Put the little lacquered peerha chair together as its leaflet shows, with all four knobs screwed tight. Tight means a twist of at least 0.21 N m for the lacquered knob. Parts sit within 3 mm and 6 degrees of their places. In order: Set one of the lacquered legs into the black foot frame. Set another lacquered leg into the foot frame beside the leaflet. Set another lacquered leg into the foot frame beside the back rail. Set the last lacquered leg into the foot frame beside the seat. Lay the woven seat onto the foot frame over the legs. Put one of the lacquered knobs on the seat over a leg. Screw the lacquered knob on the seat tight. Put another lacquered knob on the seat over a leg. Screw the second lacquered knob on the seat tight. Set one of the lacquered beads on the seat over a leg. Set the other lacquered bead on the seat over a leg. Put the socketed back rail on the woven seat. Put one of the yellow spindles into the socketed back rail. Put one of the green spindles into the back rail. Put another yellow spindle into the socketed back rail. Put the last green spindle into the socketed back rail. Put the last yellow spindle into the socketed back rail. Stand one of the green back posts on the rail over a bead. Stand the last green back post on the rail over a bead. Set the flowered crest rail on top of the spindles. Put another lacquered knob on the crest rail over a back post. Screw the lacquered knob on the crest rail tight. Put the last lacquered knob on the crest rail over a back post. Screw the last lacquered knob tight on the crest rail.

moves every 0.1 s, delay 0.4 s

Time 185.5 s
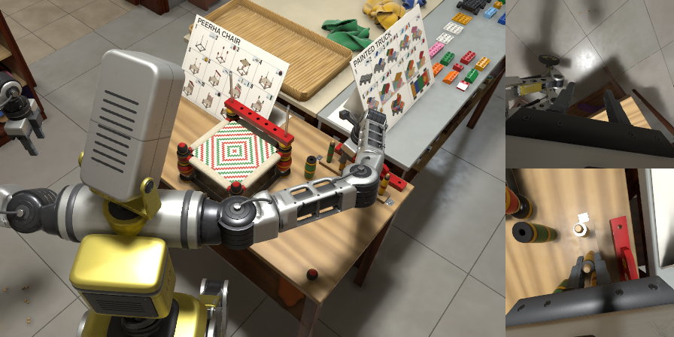C551 R576777482481597517566500575018e564708406 L350741465500600500502500600054e312698405

R487447504e500483500
R485447505e498480502
R479449507e497484507
R473453509e495485508
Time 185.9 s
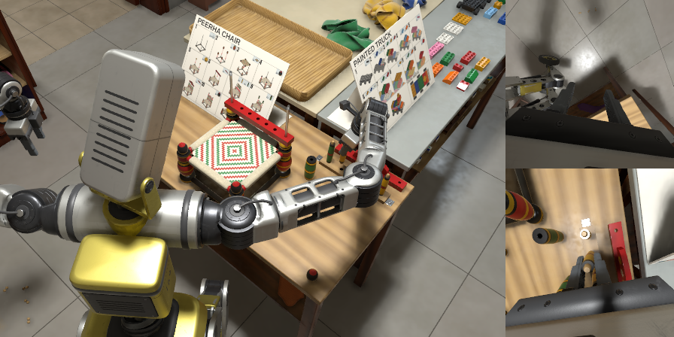C551 R574762483481597517566500575018e565704404 L350741465500600500502500600054e312698405

R465462512e494487512
R458471515e492488516
R451483517
R449490517
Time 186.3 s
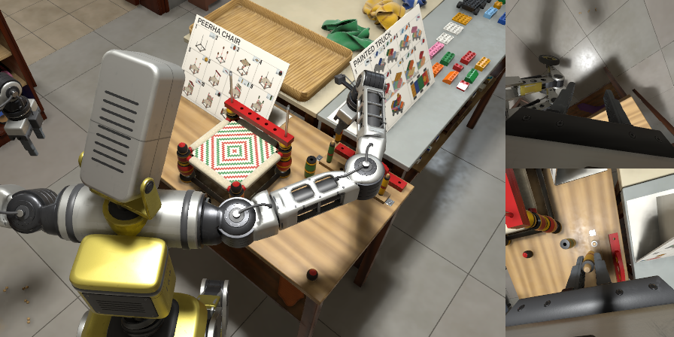C551 R565741486481597517566500575018e564697406 L350741465500600500502500600054e312698405

R448493518
R447495518
R447496518
R447495517e481490525
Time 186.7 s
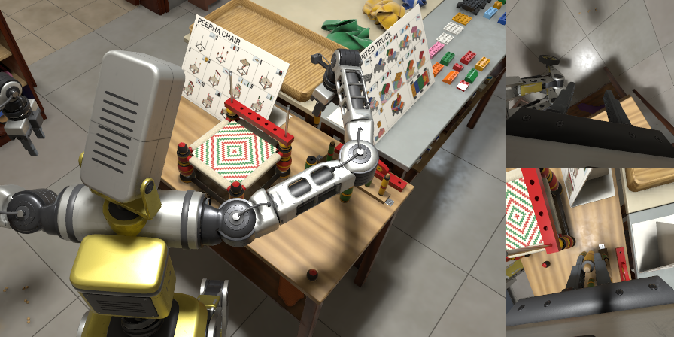C551 R546732493481597517566500575018e560693413 L350741465500600500502500600054e312699405

R448495517e478488526
R448494517
R449495518
R452495517
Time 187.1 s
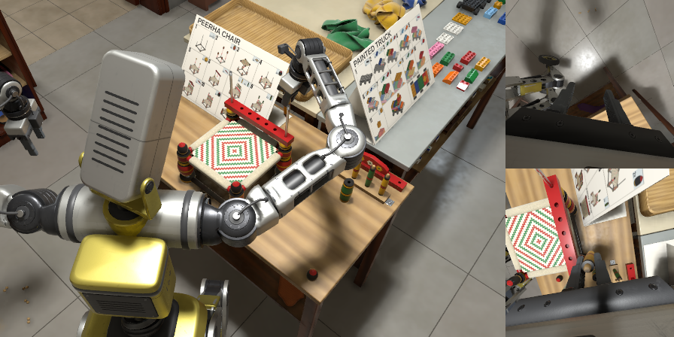C551 R523730500481597517566500575018e553690423 L350741465500600500502500600054e312698405

R462496513
R474497508
R487499504
hold
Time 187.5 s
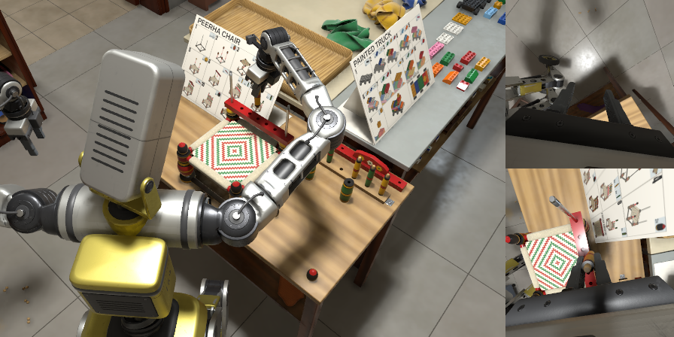C551 R502727508481597517566500575018e542687434 L350741465500600500502500600054e312698405

hold
hold
hold
R500506499
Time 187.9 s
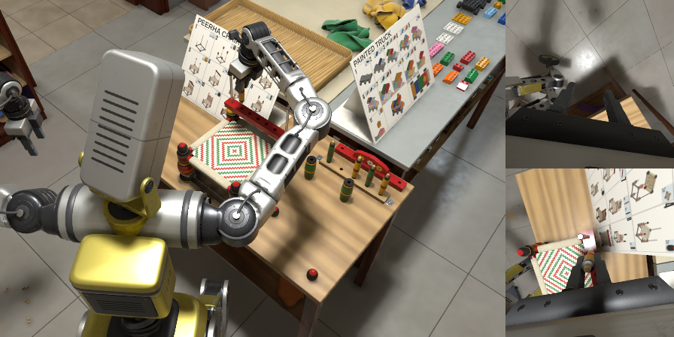C551 R495727510481597517566500575018e537687437 L350741465500600500502500600054e312698405

R500512499499500500500
R500513499e502503499
R500511500e502501498
R500508500
R500507500500500501500
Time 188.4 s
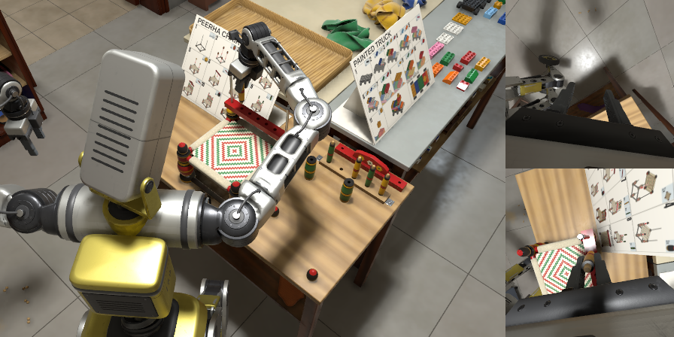C551 R495728510481597517566500575018e538688437 L350741465500600500502500600054e312698405

R501507500
R501506500
R500504500
hold
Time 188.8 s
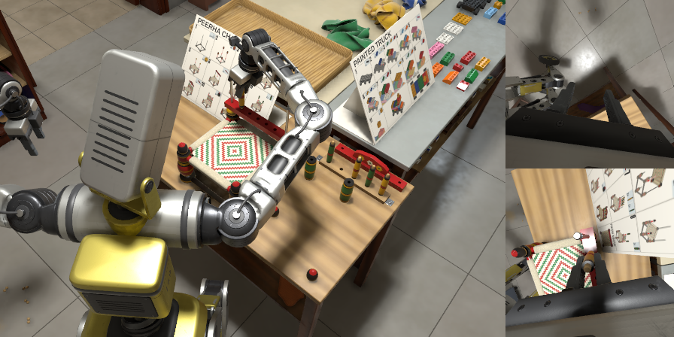C551 R495733510480597516566501575018e538689437 L350741465500600500502500600054e312698405

hold
R500500500500500500516
hold
hold
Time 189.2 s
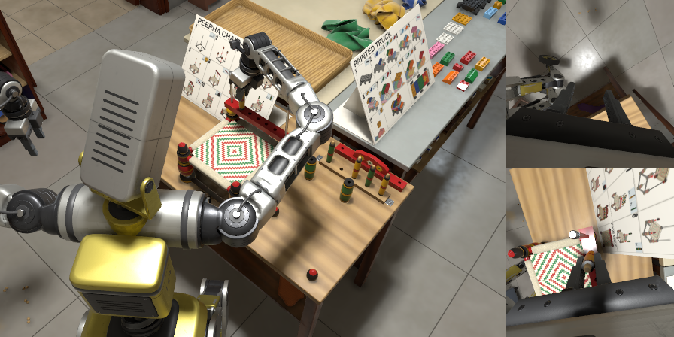C551 R495735510480597516566501575018e539690437 L350741465500600500502500600054e312698405

hold
R500498499
R503490496
R508481490
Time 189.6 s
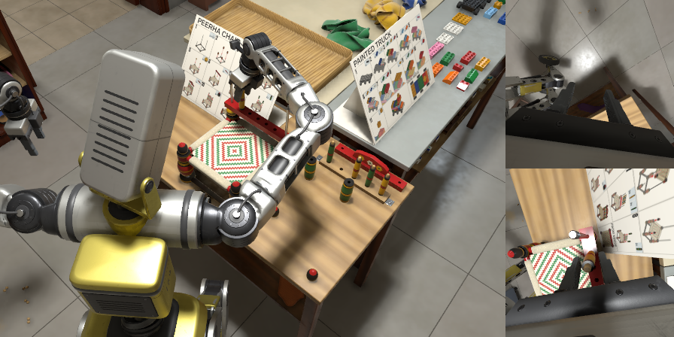C551 R495735510480597516566501575034e539690437 L350741465500600500502500600054e312698405

R518477478
R528478468
R535479463
R538480465e528496465
R543480474
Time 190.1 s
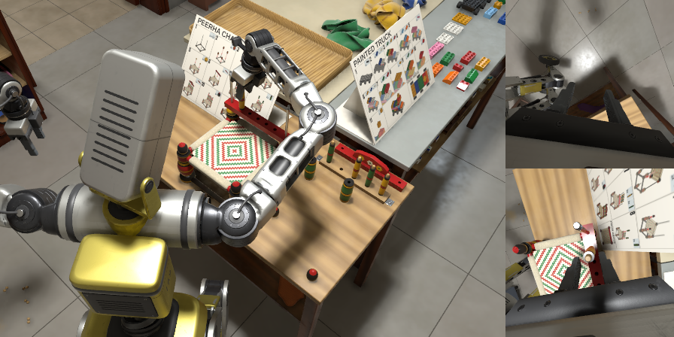C551 R498728505480597517566501575034e543687433 L350741465500600500502500600054e312698405

R548480486
R551482500
R552485509500500499500
R551496512
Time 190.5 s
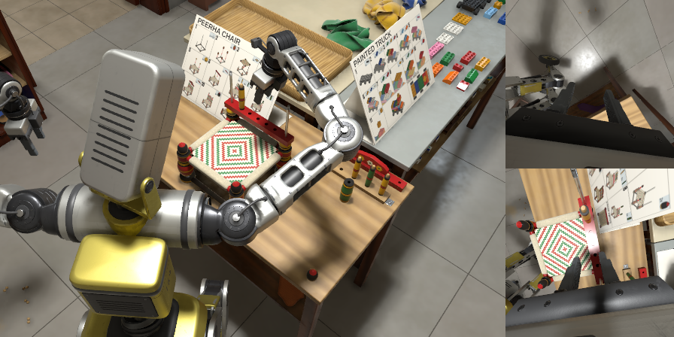C551 R514720491480596517566501575034e555686419 L350741465501600500502500600054e312698405

R550510510e500502501
R545528505
R537539500
R531547496
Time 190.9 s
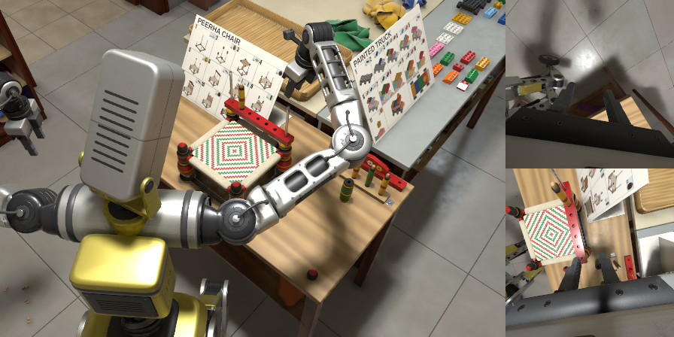C551 R536714493480596517566501575034e556687417 L350741465500600500502500600054e312698404

R527549494
R526550493
R525549493e507516490
R525548493e505514493
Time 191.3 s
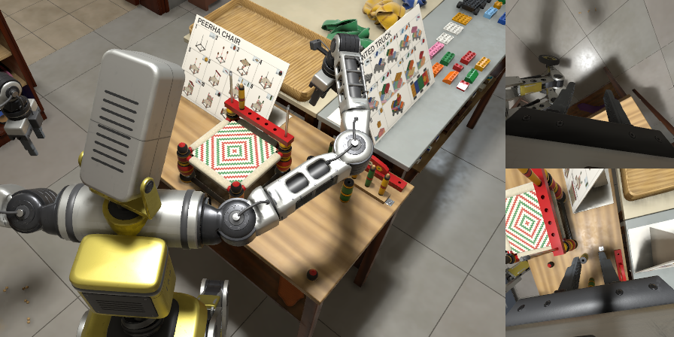C551 R553729493480597517566501575034e559692414 L350741465500600500502500600054e312698404

R523545494e503512495
R516537496
R508526498
R503513499
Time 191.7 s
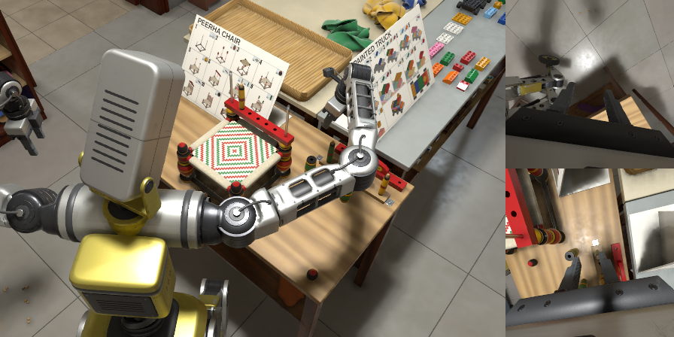C551 R563750490480597517566501575034e562700410 L350741465500600500502500600054e312698404

R501504500
hold
hold
hold
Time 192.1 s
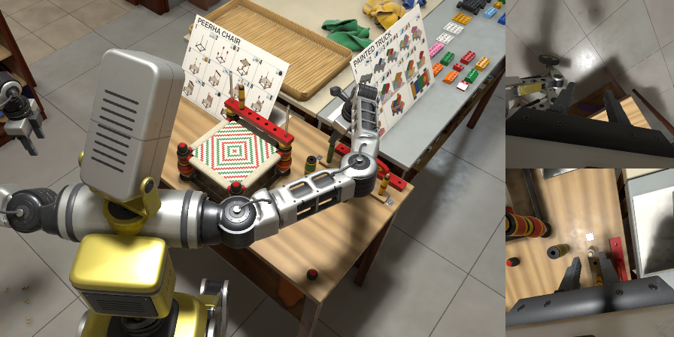C551 R568762489480597517566501575034e563703410 L350741465500600500502500600054e312698404

R499511501500500499500
R498523502
R498531503
R498530503
R498524502
R499516501
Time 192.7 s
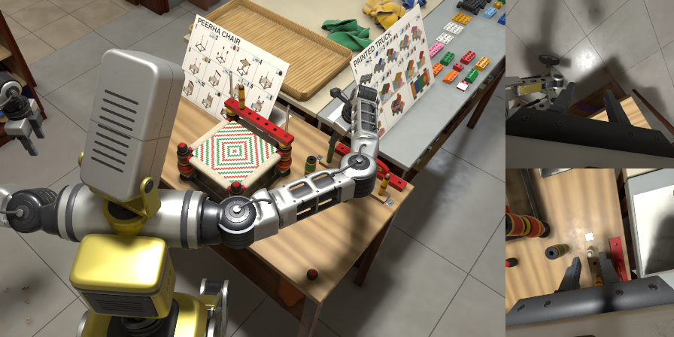C551 R568765489481597517566500575034e562705410 L350741465500600500502500600054e312698404

R499508501
hold
hold
hold
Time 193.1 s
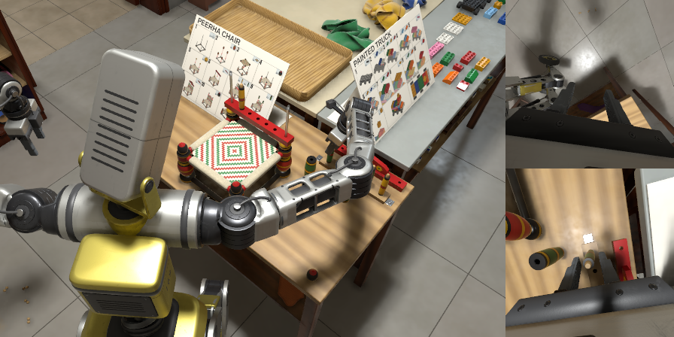C551 R567776490481597517566500575034e561709412 L350741465500600500502500600054e312698404

R500499500500501500466
hold
R501500500
hold
R499494500
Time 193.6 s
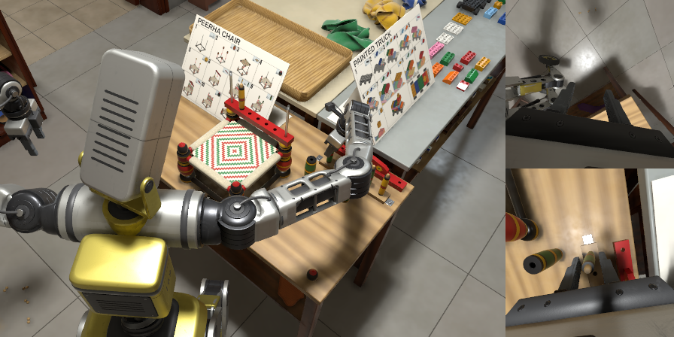C551 R567777491481597517567500575034e561709413 L350741465500600500502500600054e312698404

R496483500
R489470502
R478461505e501483497 Le500501500
R470457507
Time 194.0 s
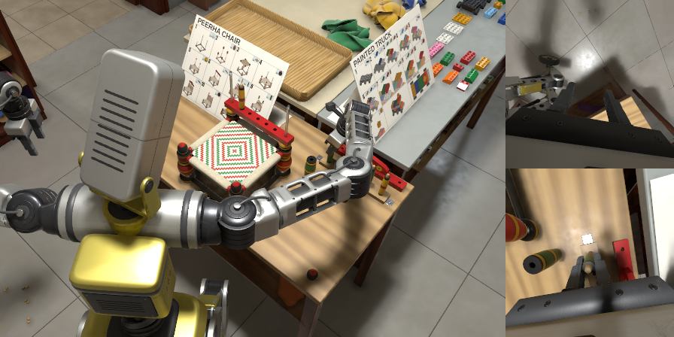C551 R567777491481597517567500574018e561709412 L350741465500600500502500600054e312698404

R466457507
R464458507
R464458507
R464458507
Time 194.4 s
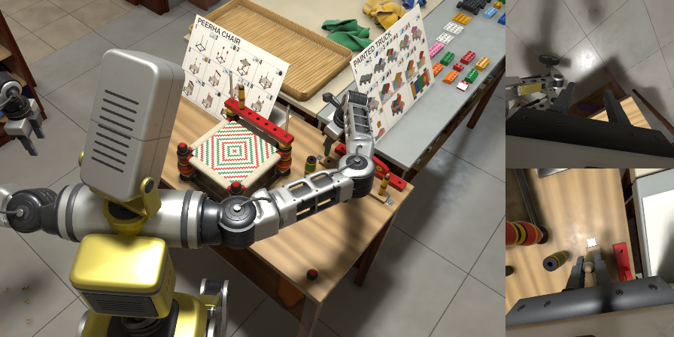C551 R560764492482597518567499574018e562703411 L350741465500600500502500600054e312698405

R464457507e491482511
R463459508e488480515
R461461508e486481516
R457468509e484484518
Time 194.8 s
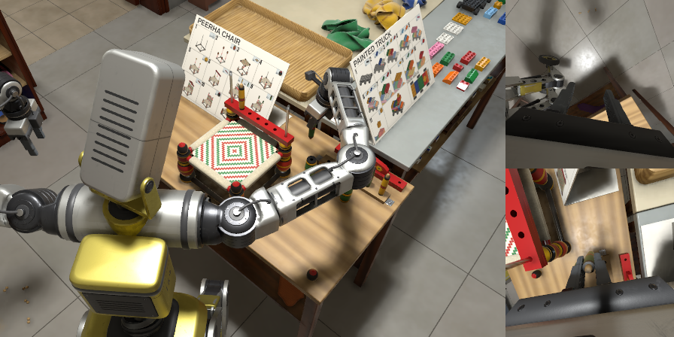C551 R545746495482597517567499574018e560697414 L350741465500600500502500600054e312698405

R452477510e482487520
R449488511e481490520
R449499511e481495520
R456505509e483497517
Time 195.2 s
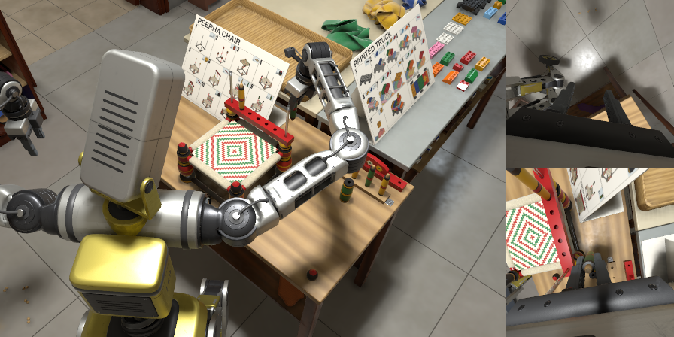C551 R529729498482597517567500574018e554689421 L350741465500600500502500600054e312698405

R467507506
R480505504
R492503502
hold
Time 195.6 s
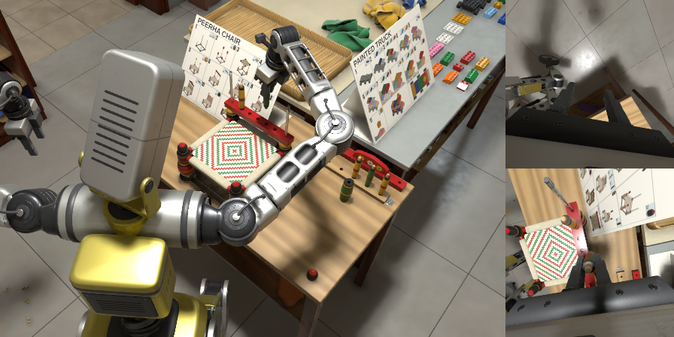C551 R508725503482597517567500574018e546686430 L350741465500600500502500600054e312698405

hold
hold
hold
R500506500
